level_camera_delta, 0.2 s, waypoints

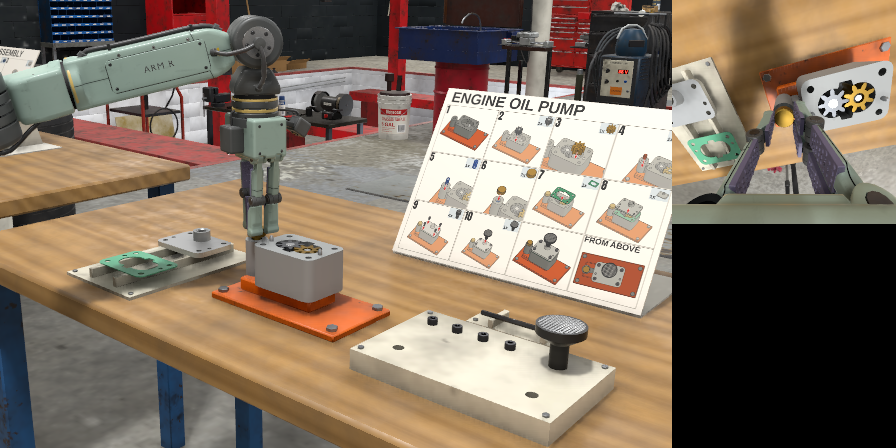R -108 309 1092, 0 100 0, 57 0 -82, 24. Base. Camera 420, 0 28 96, 100 -1 0

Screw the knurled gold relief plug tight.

R500502500500452500515
